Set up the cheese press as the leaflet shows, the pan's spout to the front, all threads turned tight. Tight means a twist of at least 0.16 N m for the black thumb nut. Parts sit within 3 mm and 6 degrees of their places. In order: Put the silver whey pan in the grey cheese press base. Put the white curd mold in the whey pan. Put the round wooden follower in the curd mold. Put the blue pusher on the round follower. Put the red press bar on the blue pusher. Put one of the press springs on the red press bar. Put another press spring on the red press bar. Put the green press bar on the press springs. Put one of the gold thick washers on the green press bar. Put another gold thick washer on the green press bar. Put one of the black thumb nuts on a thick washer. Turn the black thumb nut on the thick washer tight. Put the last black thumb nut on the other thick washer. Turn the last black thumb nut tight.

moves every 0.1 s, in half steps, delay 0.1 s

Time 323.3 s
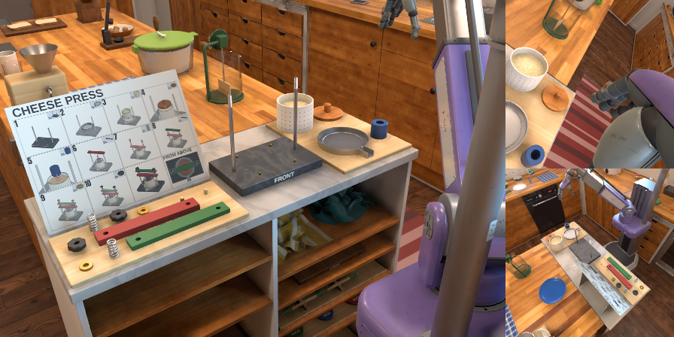C530 R590590573500600500450500587093t515490622i521603619m504605623r487605619l472601598e606556532

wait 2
Ri501500500r500493502l500498501
Ri502500500m501500500r500464501l501481507
Ri502500500m502500500r501442485l504457503
Rm502500500r503439464l509440482
Rr504461462l509451468
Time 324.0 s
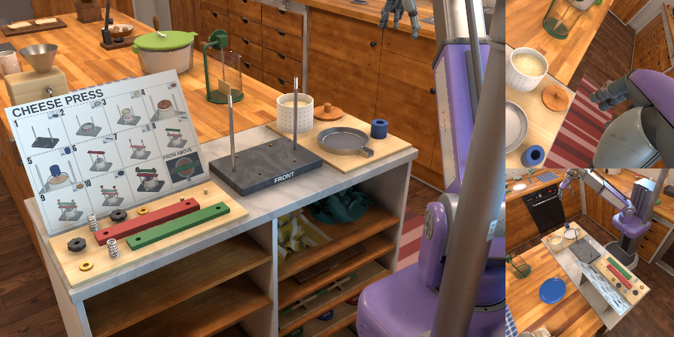C530 R590590573500600500450500587093t515490622i523603619m505605623r487571621l473582605e606556532

Rr503484472l507474470
Rr501497489l503492483
Rr500499495
R496508502498500498500t500504500i500497501m500496500r500499497
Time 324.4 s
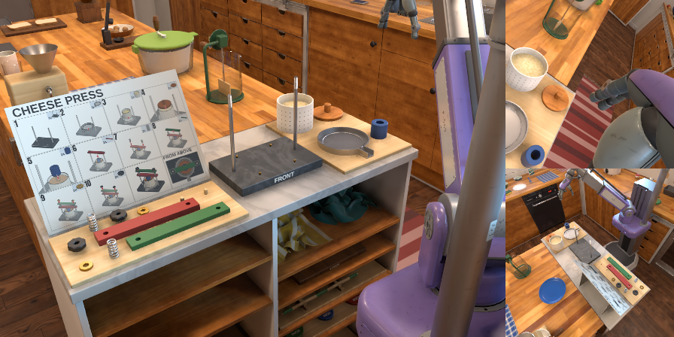C530 R590590573500600500450500587093t515490622i523603619m506605623r491532581l481533573e606556532

R489520507496502498500t500507500i500494502m500493500
R475540514492504497500t500510500i500491503m500490500
R464560522487506493500t500511500i500492502m500489500
R455576529485506491500t500511500i500491502m500489500
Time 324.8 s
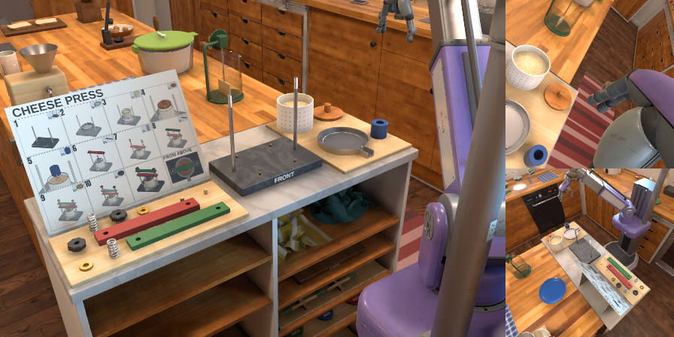C530 R588594575501600497451503587086t515497622i523598621m506598623r491532579l482532571e603558534

R449586533483506492500t500511500i500491501m500489500
R445590534483506494500t500510500i500490501m500489500
R443592534485506493500t500507500i500489500m500489500
R445592534485506493500t500506500i500489500m500489500
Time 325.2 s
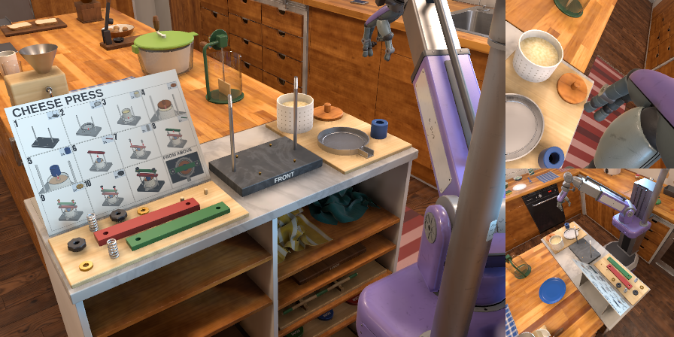C530 R579610581506599486455515588061t515510622i523586623m506585623r491532579l482532571e593569543

R445592534485506491500t500505500i500489500m500489500
R447592533485506493500t500506500i500489500m500489500
R447592531487506493500t500507500i500489500m500489500
R449594531487506493500t500507500i500489500m500489500
